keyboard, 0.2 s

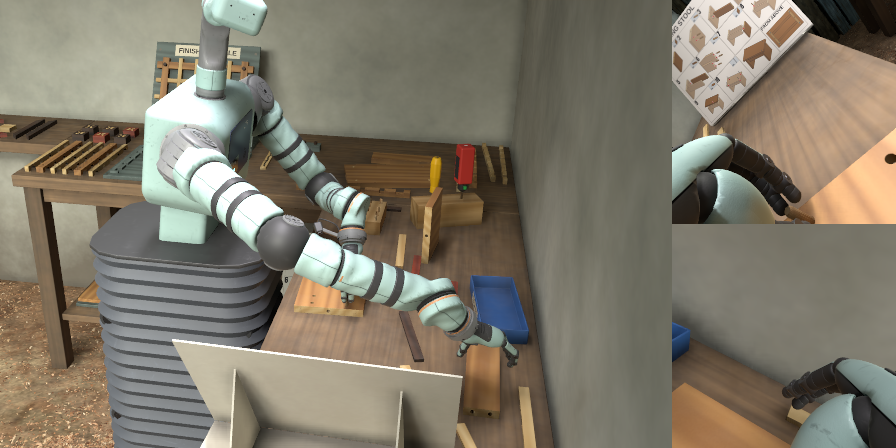R 300 828 1238, 8 91 42, 98 0 -19, 81, tips 13 -7 104, 18 87 105, 3 87 105. L 38 850 1502, 0 100 -8, -2 8 100, 15, tips 13 -26 104, 18 -53 105, 3 -54 105. Base. Camera 893, 1 41 91, 100 -2 0

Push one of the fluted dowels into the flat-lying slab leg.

L> z4
